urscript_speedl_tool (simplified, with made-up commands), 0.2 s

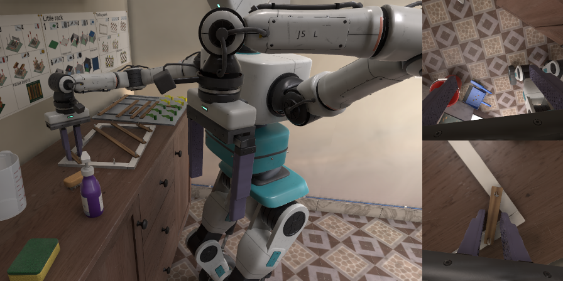R -467 504 927, 0 100 0, -72 0 -69, 27. L 17 292 429, 0 100 0, -50 0 87, 128. Base. Camera 529, 2 42 91, 100 -4 0

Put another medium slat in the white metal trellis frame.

right: speedl(in_tool([0.000, 0.000, 0.000, 0.00, 0.00, 0.00]), a=5)
right: rq_move(191)
left: speedl(in_tool([0.000, 0.000, 0.000, 0.00, 0.00, 0.00]), a=5)
left: rq_move(0)
set_base([0.000, 0.000, 0.00])
